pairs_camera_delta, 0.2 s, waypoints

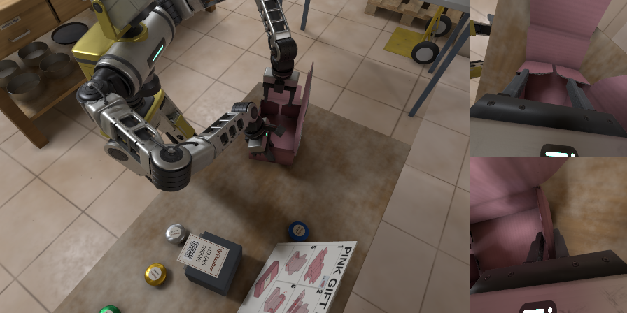R 121 -7 983, 46 55 70, -21 83 -52, 20. L 152 -199 1058, 2 56 83, 97 20 -16, 76. Base. Camera 846, -2 -57 -82

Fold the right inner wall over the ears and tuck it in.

R: position x=+5 y=+11 z=+1 rotation rx=-2.2 ry=+2.5 rz=-0.4 grip=-10 | L: position x=+0 y=+7 z=+11 rotation rx=+0.0 ry=+0.1 rz=+0.1 grip=+1 | base forward=+0 left=+0 turn_left=+0.0
